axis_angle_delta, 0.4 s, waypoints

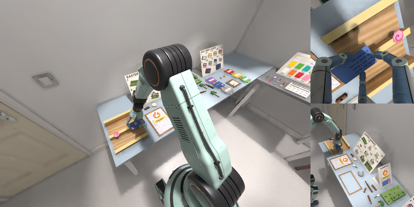R 457 112 72, -1 26 -96, 83 53 14, 64, tips 0 -40 147, 35 20 147, -34 21 147. Base. Camera 40 172 734, 58 -32 -75, -48 -88 0

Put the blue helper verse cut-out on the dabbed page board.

position: -6.9 -14.8 -1.4; rotation: -0.98 -0.09 -0.20 5.2; gripper: 6.1; thumb: 0.0 0.2 -0.1; index: 0.0 0.0 0.0; middle: 0.2 -0.3 0.0
